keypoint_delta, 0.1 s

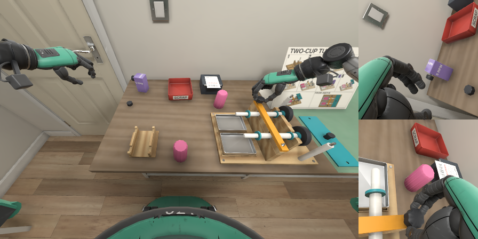R 359 351 395, 0 100 0, -84 0 54, 24, tips 15 27 124, 24 66 125, 6 66 125, -10 43 56, -22 42 51. L -349 252 397, -7 91 41, -69 25 -68, 32, tips 15 -23 124, 23 -70 125, 6 -70 125, -10 -40 66, -22 -39 59. Base. Head 0 46. Camera 494, 0 78 62, 100 0 0

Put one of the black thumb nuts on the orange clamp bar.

R500504500487500508512500493t502514497i499492498m500494498r500500500l501500500 L500500500497501497503499503t500500500i500500500m500501500r500500500l500500500 B500500500
